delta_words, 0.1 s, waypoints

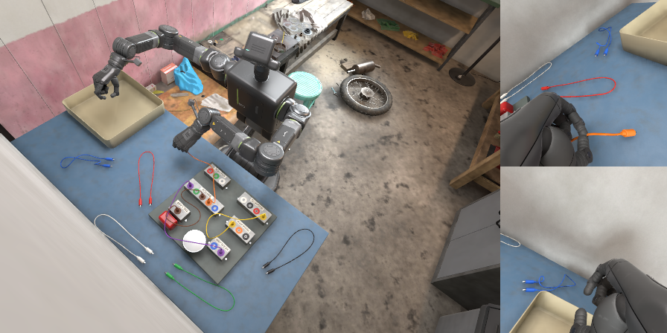R -482 915 846, -7 90 -42, -58 -38 -72, 11, tips 18 29 106, 17 65 108, 6 43 74, -10 40 66, -22 39 60. L -167 1025 711, -13 98 16, 79 0 62, 0, tips 17 -40 106, 20 -49 107, 7 -45 63, -10 -43 56, -22 -42 51. Base. Camera 1103, 11 85 52, 99 -13 0

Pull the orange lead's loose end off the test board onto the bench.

R right 0 tipaway 0 open 1t499500500i500501501m500501499r500500500l500500500 L right 14 down 33 near 25 tipaway 0 open 1t503489494i502510493m500500500r501500500l500500500 B501500500
